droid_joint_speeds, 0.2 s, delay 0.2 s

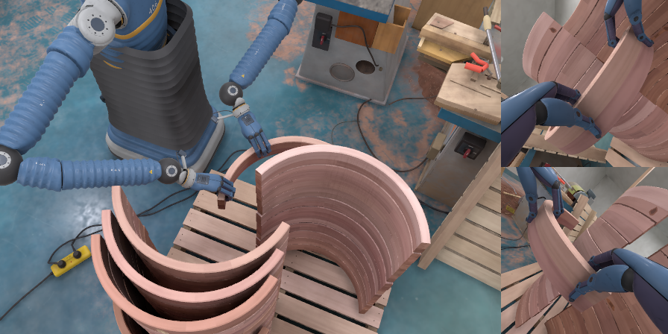R joints 55 92 -77 126 15 -22 69, 584 -472 608, 34 10 -94, 90 25 35, 23, tips 15 24 145, 23 63 142, 6 62 142, -10 62 138. L joints 81 12 -102 109 1 -65 83, 639 -267 608, 46 -22 -86, -66 56 -50, 26, tips 14 -19 145, 23 -59 142, 6 -61 143, -10 -68 138. Torso joints 267. Camera 969 -1101 2172, -19 43 -88, 92 38 -1

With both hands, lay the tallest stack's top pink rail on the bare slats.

[-0.27, -0.08, -0.20, -0.19, -1.44, 0.07, 1.22, 0.93, 0.000, 0.000, 0.000, 0.000, 0.000, 0.000, 0.000, 0.000, 0.000, 0.000, 0.000, 0.000, -0.27, -0.13, -0.18, -0.20, -0.33, -0.03, 0.17, 0.90, 0.000, 0.000, 0.000, 0.001, -0.006, 0.005, 0.000, 0.000, 0.000, 0.000, 0.000, 0.000, -0.001]
